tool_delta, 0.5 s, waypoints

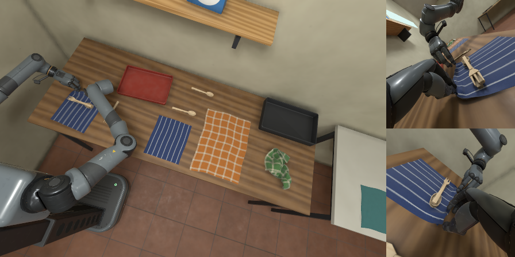R -461 1102 559, -2 100 1, -92 -2 39, 33, tips 17 23 124, 26 73 125, 6 73 125, -13 40 66. L -595 1116 626, 37 92 -10, -89 38 26, 0, tips 16 -41 124, 24 -48 124, 6 -45 124, -14 -43 56. Base. Camera 1146, 11 94 33, 99 -11 0

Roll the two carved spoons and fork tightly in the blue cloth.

R505496529499500497499t500500500i500498500m500498500r500500500 L500500500t504474488i499514494m500510494r500501501 B500500500
